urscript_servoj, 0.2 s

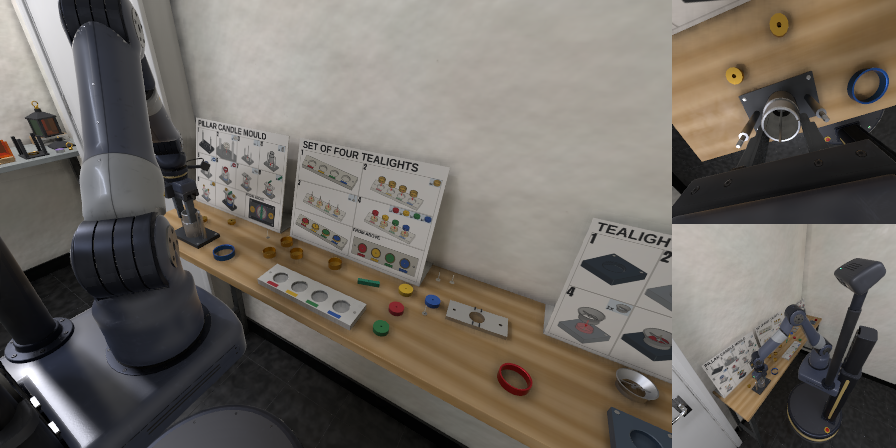R joints -51 43 88 -1 49 -127, 354 354 78, 1 -1 -100, -3 -100 1, 45. Torso joints 506. Base. Camera -91 -452 535, 73 46 -51, 54 -84 1
servoj([-0.8845, 0.7536, 1.5409, -0.0212, 0.8503, -2.2136])
rq_move(152)
set_torso([0.506])
set_base([0.000, 0.000, 0.0000])

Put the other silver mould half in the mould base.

servoj([-0.8859, 0.7572, 1.5367, -0.0228, 0.8519, -2.2111])
rq_move(175)
